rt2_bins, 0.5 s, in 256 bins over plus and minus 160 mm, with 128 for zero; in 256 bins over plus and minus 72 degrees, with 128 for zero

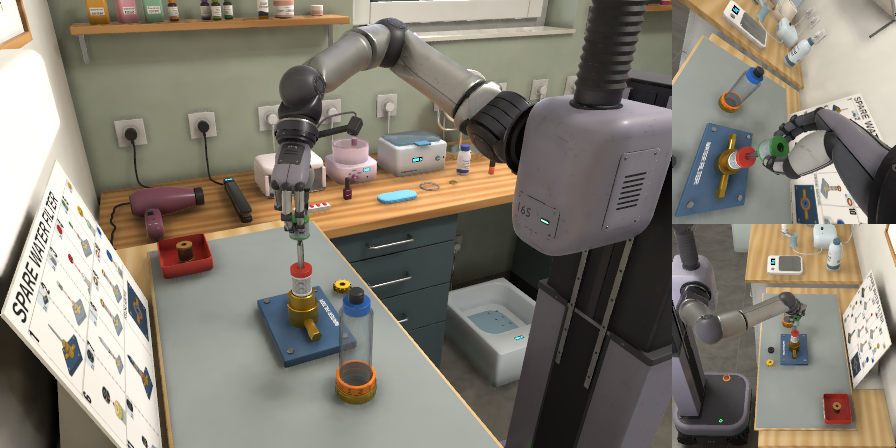R 463 -125 212, 0 0 -100, 54 84 0, 25, tips 13 19 104, 20 57 105, 5 57 105, -9 37 47. Base. Camera 652 501 533, -33 -83 -45, -93 37 -1

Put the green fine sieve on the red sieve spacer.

0 128 128 118 128 128 128 224 128 128 128 128 128 128 128 128 128 128 128 128 128 128 128
